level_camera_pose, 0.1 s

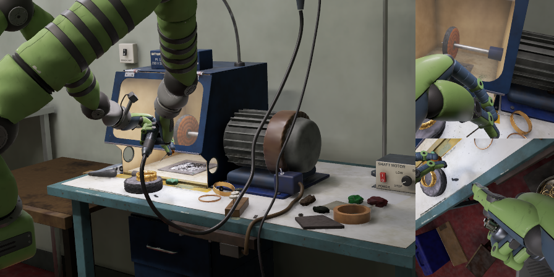R -212 341 1695, -87 34 36, 46 83 31, 0, tips 73 113 91, 22 34 57, 5 35 55. L -128 414 1902, 66 75 -4, -20 13 -97, 12, tips 15 -24 147, 22 -45 144, 6 -58 144. Camera 565, -1 20 98, 100 4 0
R447585674413534536546583531000t500500500i500500500m500500500 L468604726566575496480513403012t500500500i500500500m500500500

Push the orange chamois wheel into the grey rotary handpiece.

R443592683411532533542585531000t501499500i500508499m500502499 L465602727569572499497502400008t500497500m500503499
